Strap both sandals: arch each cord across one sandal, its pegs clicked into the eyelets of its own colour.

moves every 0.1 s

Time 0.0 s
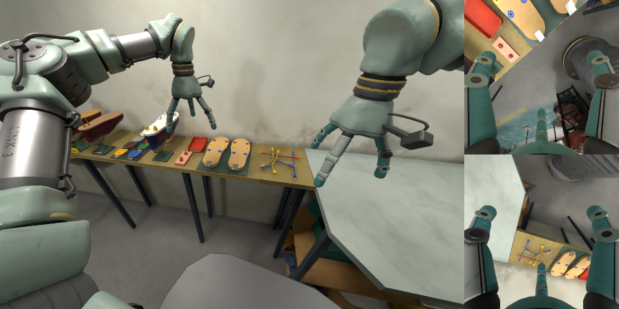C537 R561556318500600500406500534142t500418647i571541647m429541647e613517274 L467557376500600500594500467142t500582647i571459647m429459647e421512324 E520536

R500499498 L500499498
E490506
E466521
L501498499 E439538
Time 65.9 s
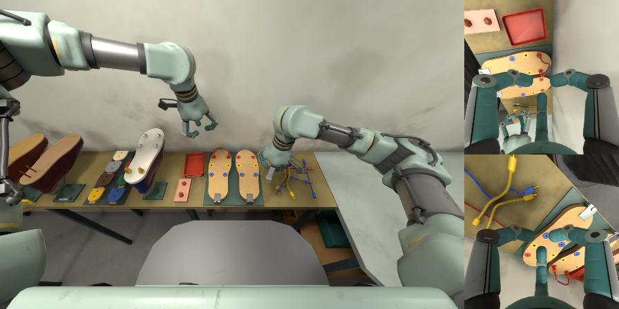C549 R540621333494600503401494486025t500480633i518510632m482510633e606573309 L475590358505598521455484588030t500523632i520488633m480489632e412515309 E500549

R550520472499496500500e545520458 L516494499498487508500
R547525474499496500500 L517494499498487508500
R543532476499495501500 L517494499499487508500
R535535481499495501500 L516494499499487507500
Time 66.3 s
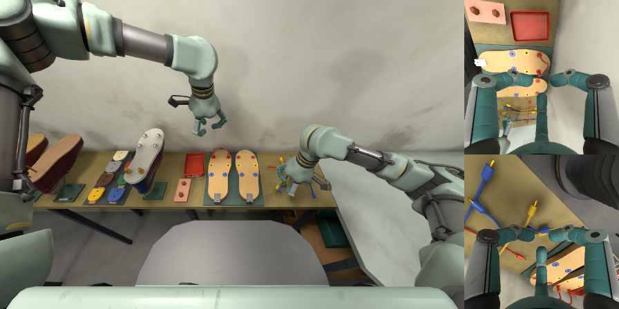C549 R557631324493600501402493480025t500480633i518510632m482510633e621580293 L481588358492598518442480579030t500523632i520488633m480489632e426509312 E500549

R522536487500496501500 L513495499499489506500
R511529493 L509496499499493504500
R503516497
hold
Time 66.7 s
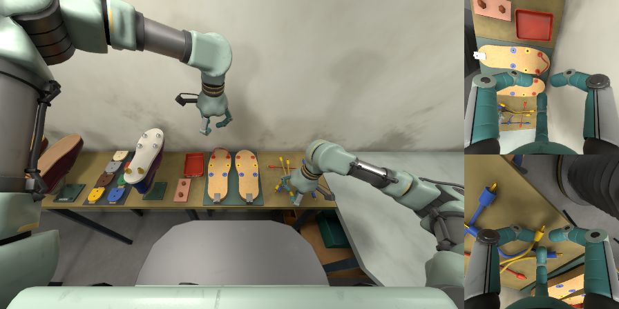C549 R561641322492600501403492477025t500480633i518510632m482510633e625586284 L484587359486598516437478574030t500523632i520488633m480489632e435506313 E500549

hold
hold
hold
L500498499
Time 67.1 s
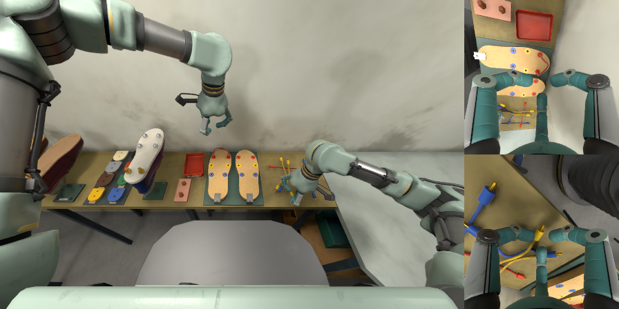C549 R562641322492600501403492477025t500480633i518510632m482510633e626586284 L484587359486598516437478574030t500523632i520488633m480489632e436506312 E500549

hold
R498498499
hold
hold
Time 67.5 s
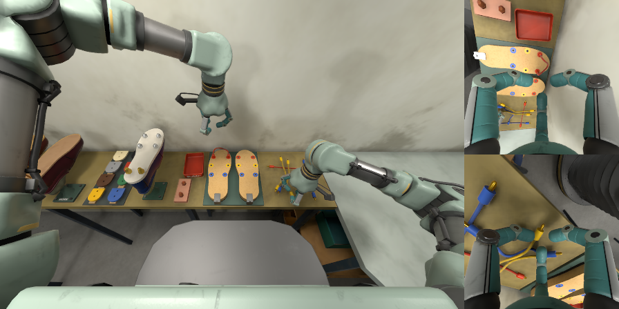C549 R561641322492600501403492477025t500480633i518510632m482510633e626586284 L484587359486598516437478574030t500523632i520488633m480489632e436506312 E500549

R498499499
hold
R499499499
hold
Le495512506
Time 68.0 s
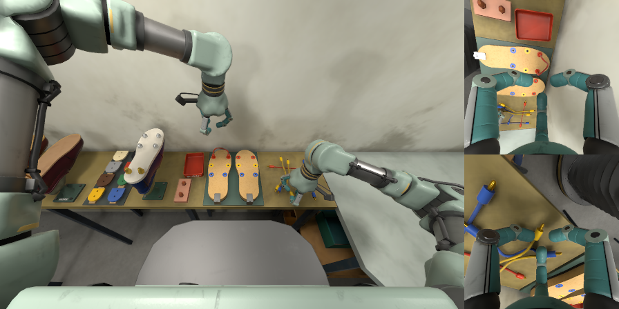C549 R561641322492600501403492477025t500480633i518510632m482510633e625586285 L484587359486598516437478574030t500523632i520488633m480489632e436506312 E500549

L499499498e488524511
Le484534514
Le486537514
Le489537513
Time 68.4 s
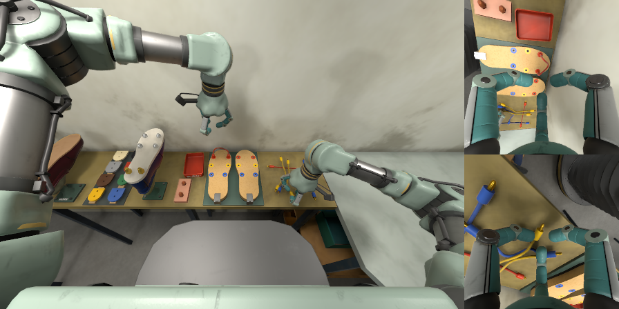C549 R561641322492600501403492477025t500480633i518510632m482510633e626586285 L484587358486598516437479575030t500523632i520488633m480489632e431515316 E500549

Le492539513
L499499499e494539512
Le495539510
Le499537509
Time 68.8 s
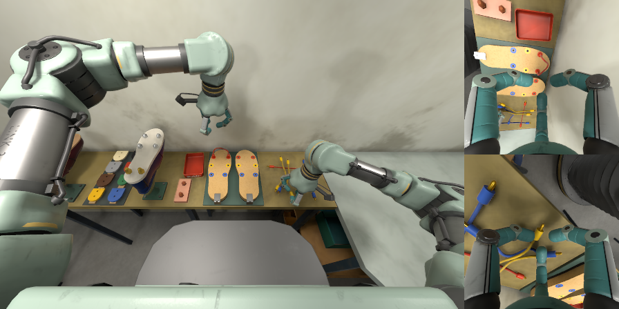C549 R561641322492600501403492477025t500480633i518510632m482510633e626586285 L484587359486598516437478574030t500523632i520488633m480489632e427529320 E500549

Le501538508
Le503537507
Le505534506
hold
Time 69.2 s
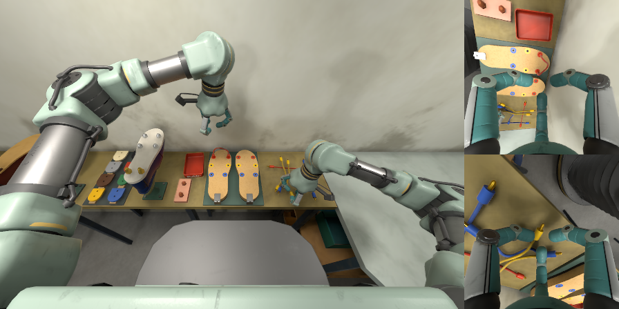C549 R561641322492600501403492477025t500480633i518510632m482510633e626586284 L484587359486598516437479574030t500523632i520488633m480489632e428542323 E500549

hold
hold
hold
R500509500500496498500
R500518500500494497500
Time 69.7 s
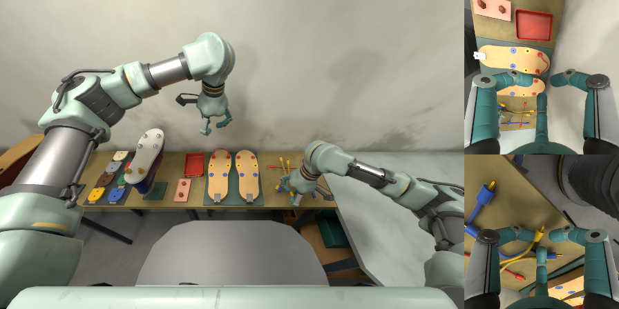C549 R561643322493600501403493475025t500480633i518510632m482510633e625587285 L484587359486598517437478574030t500523632i520488633m480489632e428543323 E500549

R500517500500494498500
hold
R499501499500499500500
hold
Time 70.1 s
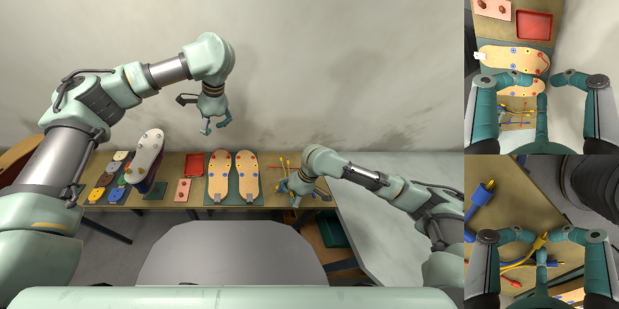C549 R562646323494600501404495471024t500481631i518510632m482510633e624589284 L484587359486598517437478574030t500523632i520488633m480489632e428543323 E500549

Ri500500501
Rt500498502
Rt500503501i496498500m504498500
hold
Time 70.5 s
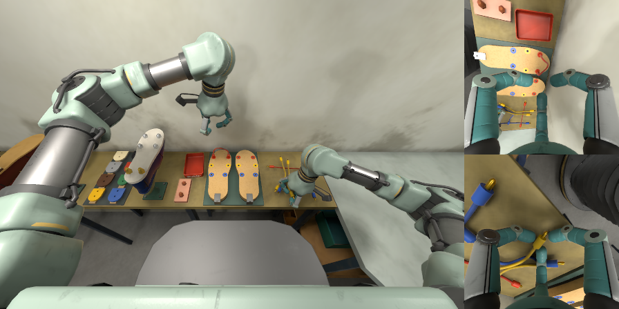C549 R562646322494600501404495471021t500482632i516510632m484509633e624589285 L484587359486598517437478574030t500523632i520488633m480489632e428543323 E500549

Ri496497500m504498500
Rt500503501i496497500m504498500
Rt500498501m499500500
Rt500499500i499499499m502499498
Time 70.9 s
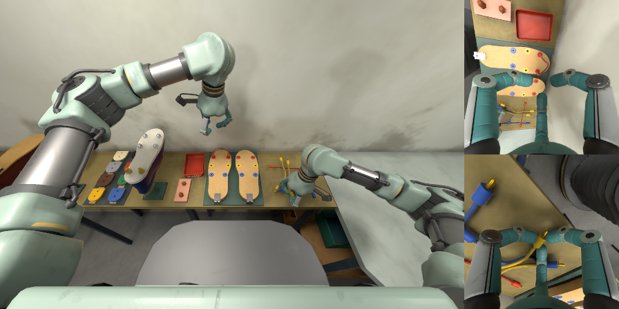C549 R562646323494600501404495471016t500484632i513507632m486508633e624589284 L484587359486598517437478574030t500523632i520488633m480489632e428543323 E500549

Rt500501499i496498497m505497497
Rt500504498i494497496m508496495
Rm507496496
Rt500504499
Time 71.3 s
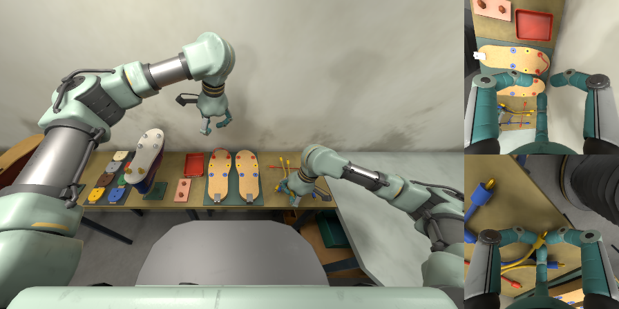C549 R562646322494600501404495471014t500484631i512507631m487507632e624589284 L484587359486598516437478574030t500523632i520488633m480489632e428543323 E500549

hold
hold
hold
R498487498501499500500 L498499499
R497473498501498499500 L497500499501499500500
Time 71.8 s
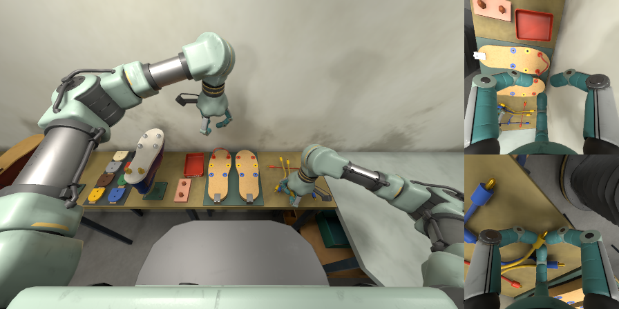C549 R561645322494600501404495471014t500484631i512507631m487507632e624589284 L484587359486598517437478574030t500523632i520488633m480489632e428543323 E500549

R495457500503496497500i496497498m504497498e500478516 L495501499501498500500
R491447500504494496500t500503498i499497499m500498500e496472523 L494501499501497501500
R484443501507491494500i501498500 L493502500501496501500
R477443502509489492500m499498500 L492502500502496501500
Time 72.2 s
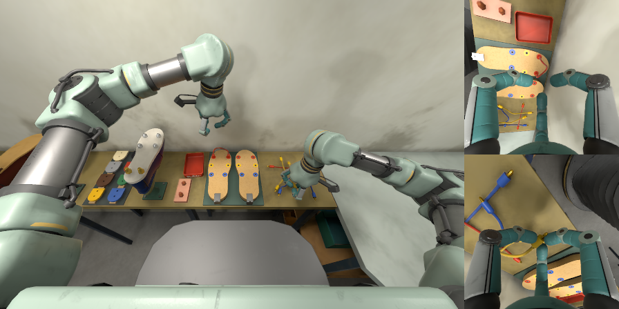C549 R559628323498600506407501464012t500484632i510507631m490507631e623579292 L482588359484597517435477572030t500523632i520488633m480489632e427543323 E500549

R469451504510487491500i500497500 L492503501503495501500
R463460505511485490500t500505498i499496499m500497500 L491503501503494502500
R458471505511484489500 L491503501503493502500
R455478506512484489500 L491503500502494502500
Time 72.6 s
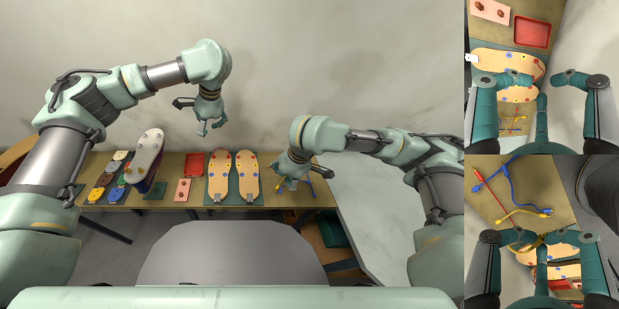C549 R547612325508598520416518449012t500484632i510507631m489507632e611564308 L479589360481596519430473566030t500523632i520488633m480489632e426543322 E500549

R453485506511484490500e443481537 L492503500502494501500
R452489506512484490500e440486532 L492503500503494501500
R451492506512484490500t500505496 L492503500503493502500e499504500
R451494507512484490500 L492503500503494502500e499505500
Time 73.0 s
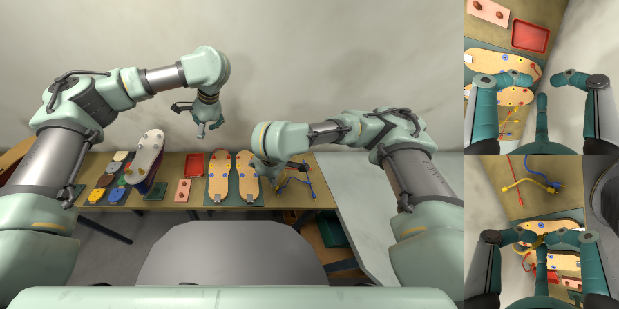C549 R530609328515592537431537437012t500484632i511506631m489507632e589557320 L477592360478595521425470559030t500523632i520488633m480489632e425543322 E500549

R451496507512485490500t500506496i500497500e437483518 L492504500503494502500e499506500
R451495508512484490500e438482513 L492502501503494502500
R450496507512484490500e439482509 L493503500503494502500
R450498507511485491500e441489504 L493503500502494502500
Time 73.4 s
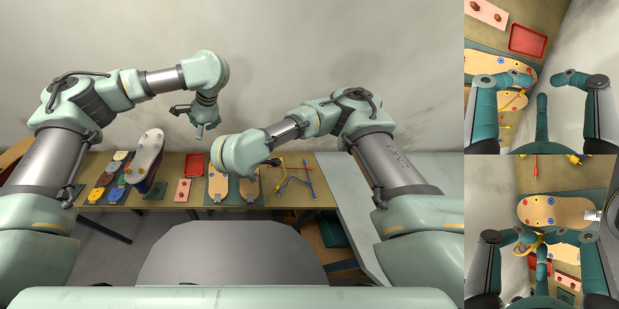C549 R512607332518583553450554432012t500484632i511507632m489507632e565549326 L474593361474594522422466552030t500523632i520488633m480489632e424543322 E500549

R455497506509487493500t500506496i499495499m501496499e451494501 L494502500502495501500
R463499505507490494500i500496499m500496499e461502499 L495503500501496501500
R478497503e479506499 L497500500
Rt500505497
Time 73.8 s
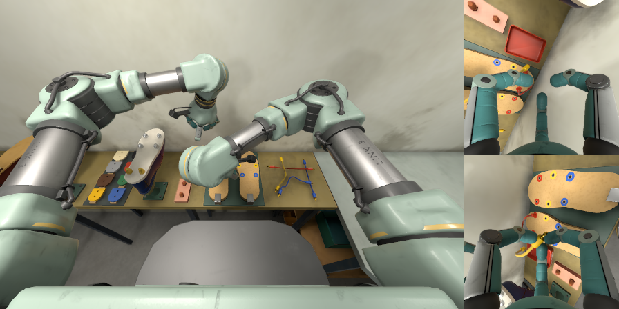C549 R498606334517575563465565432011t500484632i511506632m489507632e549547326 L472594361471593522420464548030t500523632i520488633m480489632e424543322 E500549

hold
hold
hold
hold
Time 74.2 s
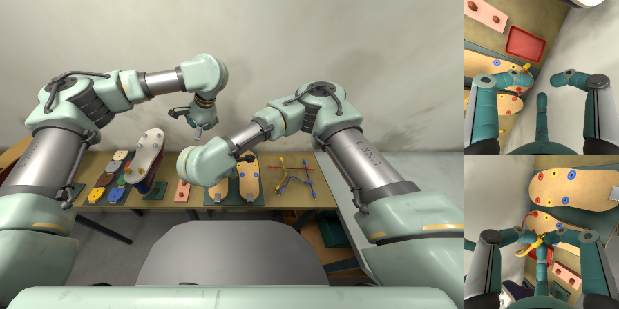C549 R497606334516575564465565432011t500484632i511506632m489507632e549547326 L471594361471593522420464548030t500523632i520488633m480489632e424543321 E500549

hold
hold
R501499498
hold
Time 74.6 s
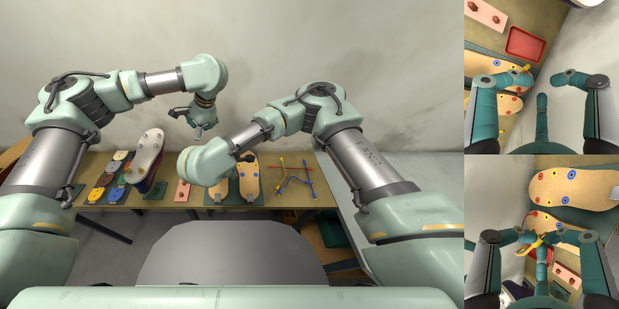C549 R497606334516575564465565432011t500484632i511506632m489507632e549547326 L471594361471593522420464548030t500523632i520488633m480489632e424543322 E500549

hold
R501499499
hold
hold
R501499499501500500500 L498510497502497494500
